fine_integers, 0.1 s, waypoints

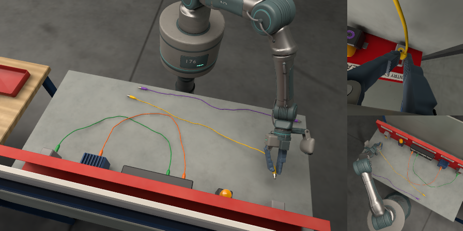R 769 265 975, 78 -15 -60, 19 98 1, 13. Base. Camera 1013 -211 1917, -50 7 -86, 10 100 2
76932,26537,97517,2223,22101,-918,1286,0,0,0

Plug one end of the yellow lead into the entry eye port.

80913,26154,97517,2941,22014,-1410,8,2,-104,-2
